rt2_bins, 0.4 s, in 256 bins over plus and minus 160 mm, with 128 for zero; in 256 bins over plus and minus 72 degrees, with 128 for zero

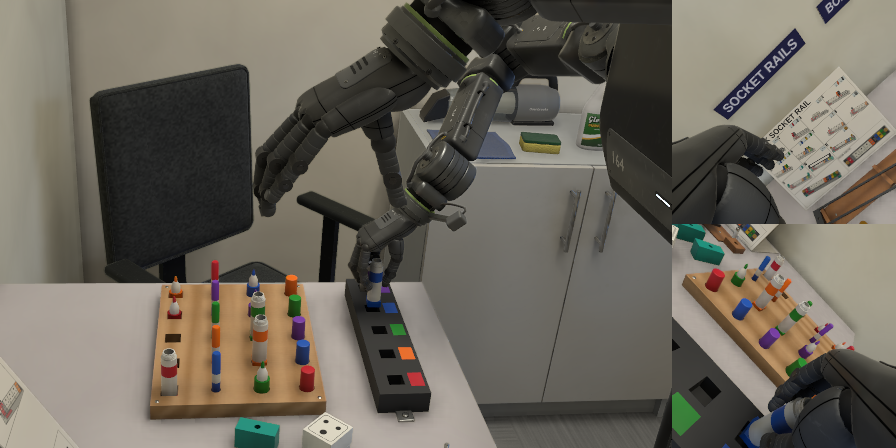R 365 -267 82, 1 0 -100, 99 13 1, 16, tips 12 25 105, 20 53 105, 5 53 105, -8 34 53, -17 33 48. L 529 265 465, 0 0 -100, -100 0 0, 81, tips 13 10 103, 18 -89 104, 3 -90 105, -11 -90 102, -24 -88 86. Base. Camera 621 836 720, -15 -89 -43, -99 13 7

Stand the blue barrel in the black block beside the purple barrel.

0 128 128 123 127 128 133 253 128 128 128 128 128 128 128 128 128 128 128 128 128 128 128 128 128 128 128 128 128 0 128 128 128 128 128 128 128 128 128 128 128 128 128 128 128 128 128 128
